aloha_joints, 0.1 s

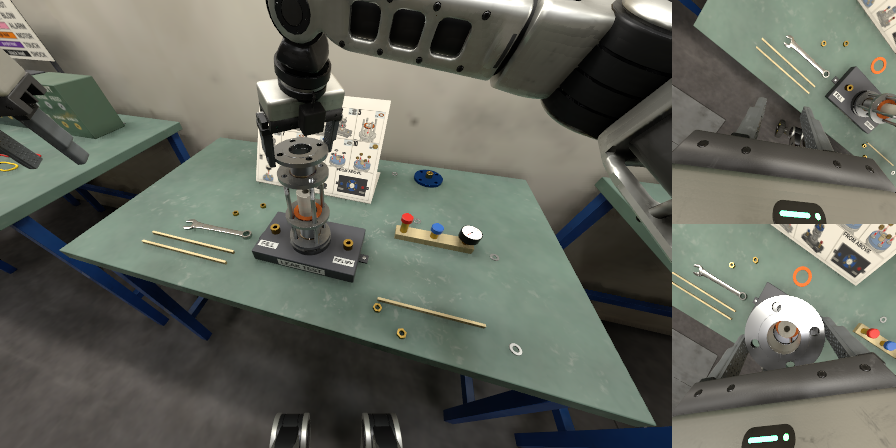R joints 105 7 -87 80 90 -83 -135, 498 64 1078, 30 16 -94, 48 -88 0, 99. L joints 142 77 -116 108 -82 98 41, 405 391 1122, 27 5 -96, 19 -98 0, 49. Torso joints 403. Base. Head 0 46. Camera 121 0 1278, 70 0 -72, 0 -100 0
[2.477, 1.336, -2.030, 1.885, -1.431, 1.707, 0.708, 0.44, 1.830, 0.122, -1.521, 1.391, 1.563, -1.451, -2.349, 0.90, 0.403, 0.000, 0.000, 0.000, -0.001, 0.800]

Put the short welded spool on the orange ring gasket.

[2.478, 1.338, -2.030, 1.888, -1.432, 1.708, 0.709, 0.44, 1.826, 0.126, -1.522, 1.402, 1.556, -1.447, -2.343, 0.81, 0.404, 0.000, 0.000, 0.000, 0.000, 0.800]
